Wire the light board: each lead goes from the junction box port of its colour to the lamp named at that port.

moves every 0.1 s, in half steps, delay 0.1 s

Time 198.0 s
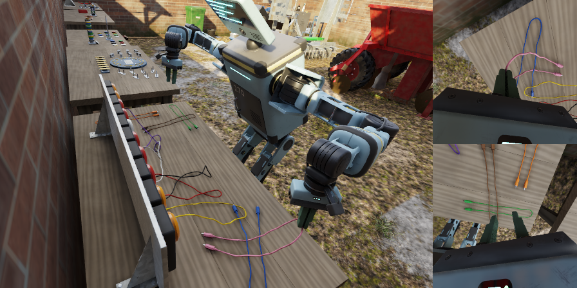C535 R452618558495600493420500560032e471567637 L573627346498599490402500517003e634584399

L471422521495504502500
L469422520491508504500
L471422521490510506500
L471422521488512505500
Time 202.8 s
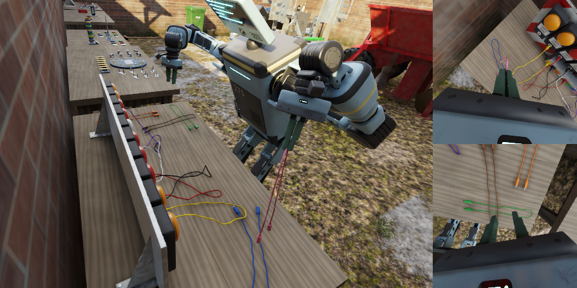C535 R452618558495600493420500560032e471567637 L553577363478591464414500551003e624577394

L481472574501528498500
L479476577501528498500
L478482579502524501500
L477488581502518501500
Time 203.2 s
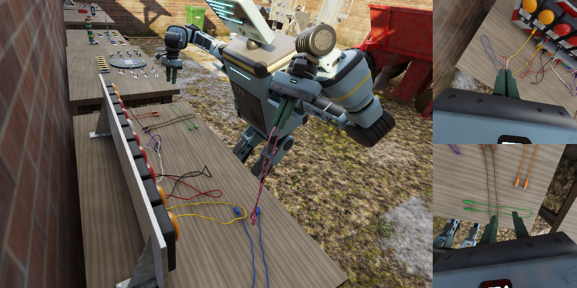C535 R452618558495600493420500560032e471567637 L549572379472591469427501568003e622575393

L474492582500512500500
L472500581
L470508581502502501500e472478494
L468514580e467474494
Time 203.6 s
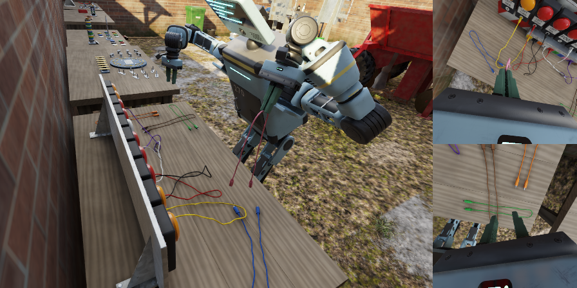C535 R452618558495600493420500560032e471566637 L544571397470591471432501573003e616571391

L469518579e461476493
L467524578e456476492
L466528575
L467532573
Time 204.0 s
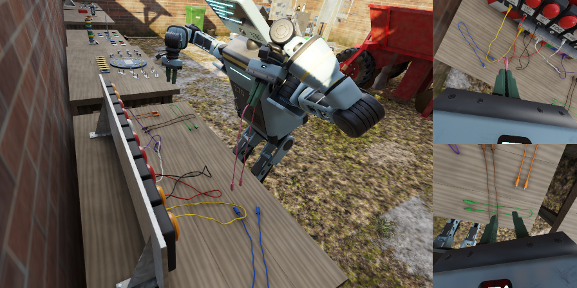C535 R452618558495600493420500560032e471567637 L537575415470591471432501573003e608566390

L468538572
L469546565503502499500
L470552559506502497500
L473560554507502495500e444494504
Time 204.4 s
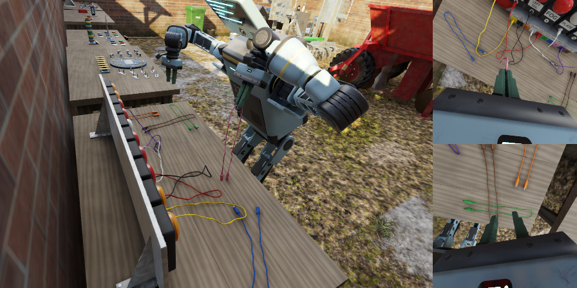C535 R452618558495600493420500560032e471566637 L530585430470591472432500573003e594561389

L473566549507502492500e444498502
L475568546508504493500e446508503
L478570545509504491500e444518502
L477570542509504491500e442520507
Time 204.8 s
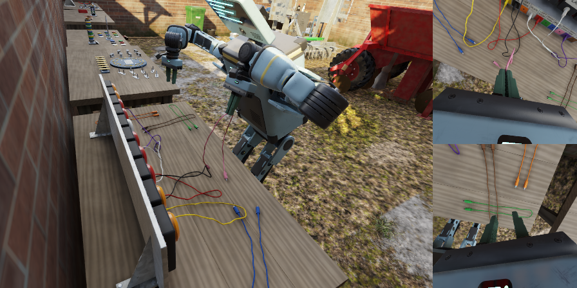C535 R452618558495600493420500560032e471566637 L524599441475594477433500574003e581561389

L477570542510502490500e443524505
L476568544510502490500e439524508
L474570545510504490500
L473568547511504488500
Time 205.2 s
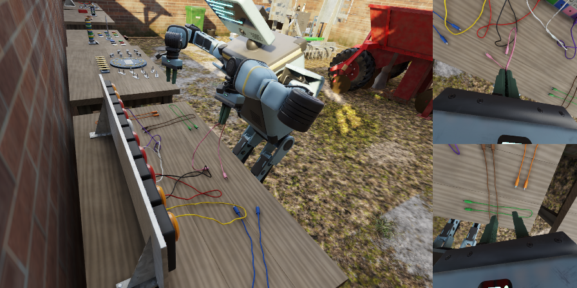C535 R452618558495600493420500560032e471567637 L518615450483597484435501576003e568566391

L473564547514502487500
L471564546515502485500
L471566546517502482500
L471564546518504480500e454540523
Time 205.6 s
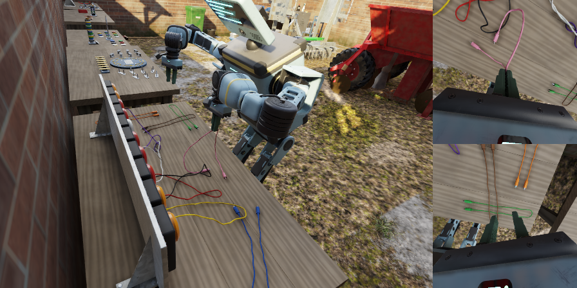C535 R452618558495600493420500560032e471567637 L512630461494600495436500577003e554575395

L471566546518504480500
L472566544517502482500
L472566544514502483500
L472566544512502486500
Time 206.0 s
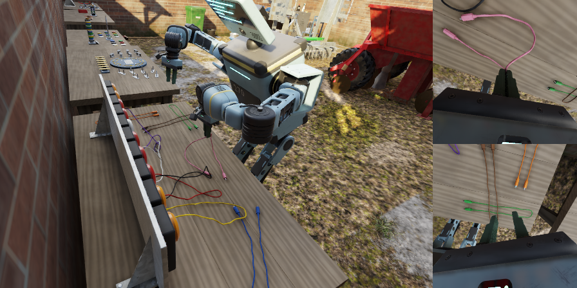C535 R452618558495600493420500560032e471566637 L505645471510599507438500578003e544585401

L471568546510502490500
L474568545
L476566544
L480556537
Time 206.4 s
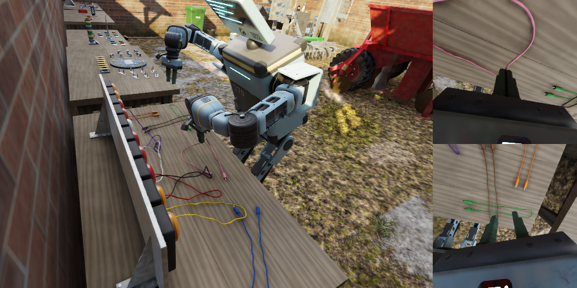C535 R452618558495600493420500560032e471566637 L499660481517598513439500579003e535596409

L485544528
L492526514500500500500
L497508505
hold
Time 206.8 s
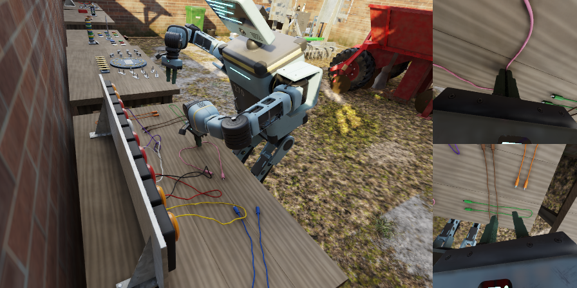C535 R452618558495600493420500560032e471566637 L496668486517598513439500579003e531602415

hold
hold
L500500500500500500529
hold
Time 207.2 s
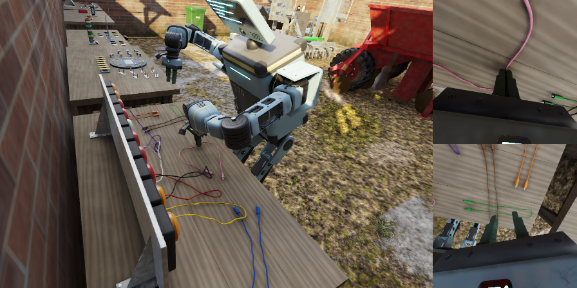C535 R452618558495600493420500560032e471566637 L496668486517598513439500579005e531602416

hold
hold
hold
L503482490500496500500
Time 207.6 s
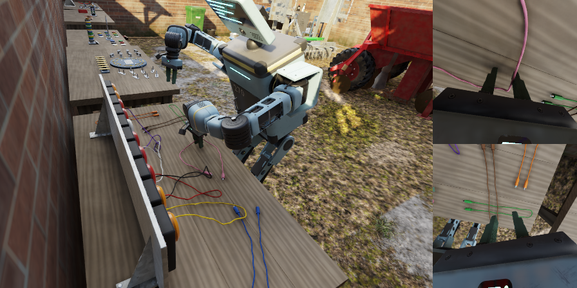C535 R452618558495600493420500560032e471566637 L496668486517598513439500579032e531602416

L507454474498492499500e511466476
L511436458493480496500
L512430448489464492500
L513434446487452491500
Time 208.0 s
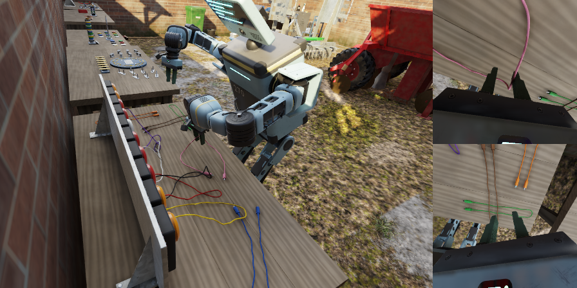C535 R452618558495600493420500560032e471567637 L498658479517598511430504571032e533596411

L514446449484444491500
L512456452481440492500
L512462452480438491500
L513470455480438491500e520466484
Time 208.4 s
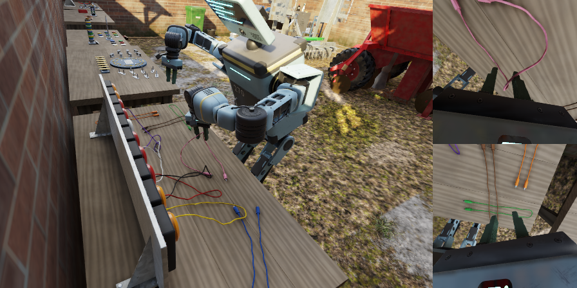C535 R452618558495600493420500560032e471567637 L501646468519598507407516533032e539588405

L511476458479438493500e516466488
L509478457478438495500
L511480458478438495500
L510482460480436496500
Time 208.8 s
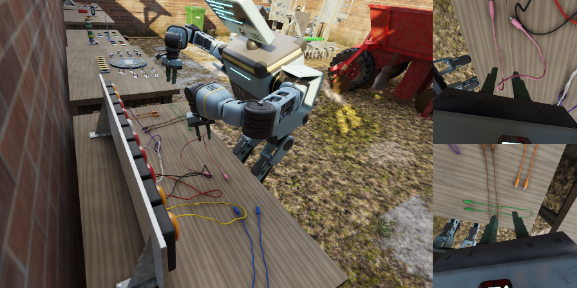C535 R452618558495600493420500560032e471567637 L504640458522598501404521484032e543581401

L510486460479438498500
L511486458476438498500
L510488460475438500500e519476490
L510490460477438501500
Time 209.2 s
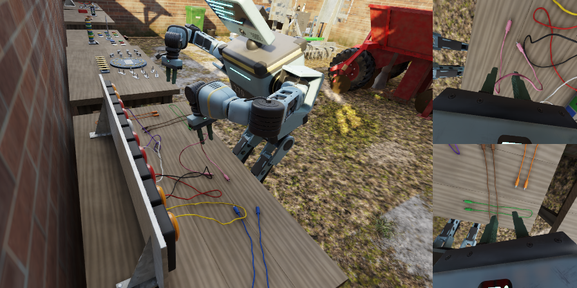C535 R452618558495600493420500560032e471567637 L506637449524597495424516438032e548577398

L511492458477440501500
L512496457479450500500
L510496460484462500500
L506498472490476501500
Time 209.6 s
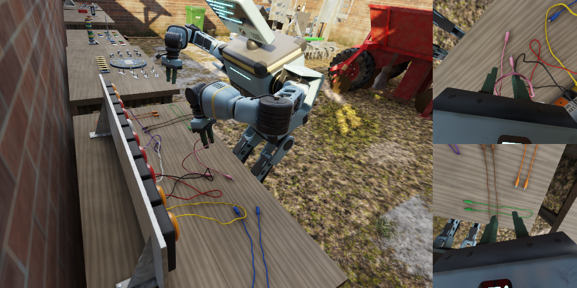C535 R452618558495600493420500560032e471567637 L509635440527596490456503410032e552574396

L502500488
hold
L500500500500500500500
hold
